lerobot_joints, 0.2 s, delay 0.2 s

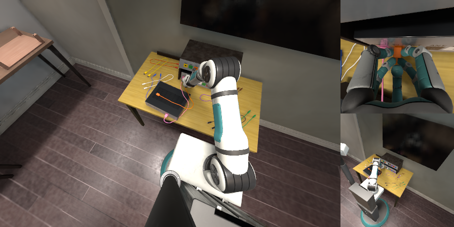R joints -29 58 90 28 -10 145, 710 332 814, 60 24 -76, -61 -49 -63, 21, tips 0 -27 147, 26 -8 147, 5 6 146, 12 -17 93, -8 -6 146. Torso joints 714. Base. Camera 0 212 1637, 39 16 -91, 37 -93 0
{"j1.pos": -28.6, "j2.pos": 58.5, "j3.pos": 89.9, "j4.pos": 27.9, "j5.pos": -9.6, "j6.pos": 144.5, "grip.pos": 13, "thumb_x.pos": 0.0, "thumb_y.pos": -26.8, "thumb_z.pos": 146.5, "index_x.pos": 25.5, "index_y.pos": -8.0, "index_z.pos": 146.8, "middle_x.pos": 5.3, "middle_y.pos": 5.7, "middle_z.pos": 145.6, "ring_x.pos": 12.2, "ring_y.pos": -17.0, "ring_z.pos": 93.1, "little_x.pos": -8.0, "little_y.pos": -5.6, "little_z.pos": 145.9, "t1.pos": 713.5, "forward.pos": 0.0, "left.pos": 0.0, "turn_left.pos": 0.0}

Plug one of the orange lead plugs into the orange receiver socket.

{"j1.pos": -28.6, "j2.pos": 58.3, "j3.pos": 90.2, "j4.pos": 27.9, "j5.pos": -9.7, "j6.pos": 144.4, "grip.pos": 14, "thumb_x.pos": 0.0, "thumb_y.pos": -22.8, "thumb_z.pos": 146.5, "index_x.pos": 20.7, "index_y.pos": -6.5, "index_z.pos": 146.5, "middle_x.pos": 10.3, "middle_y.pos": 11.8, "middle_z.pos": 146.7, "ring_x.pos": 12.0, "ring_y.pos": -16.7, "ring_z.pos": 93.6, "little_x.pos": -16.0, "little_y.pos": -8.5, "little_z.pos": 146.8, "t1.pos": 713.6, "forward.pos": 0.0, "left.pos": 0.0, "turn_left.pos": 0.0}
